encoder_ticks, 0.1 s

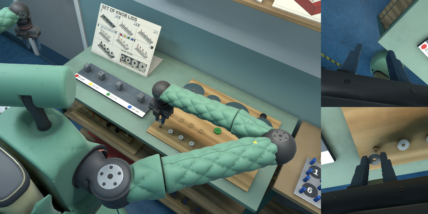R joints 98 47 -104 135 88 -80 89, 522 -117 68, 0 0 -100, 0 -100 0, 23. L joints 106 105 -93 123 93 -102 46, 450 663 184, 0 0 -100, 48 -88 0, 48. Torso joints 589. Base. Camera -149 -531 1124, 54 34 -77, 57 -82 4
3163,2577,862,3589,3045,1138,3058,23,3255,3246,985,3443,3104,885,2576,48,589,0,0,2048

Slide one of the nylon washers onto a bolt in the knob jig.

3194,2547,886,3577,3096,1124,3069,0,3254,3246,983,3443,3103,887,2575,48,590,0,0,2048
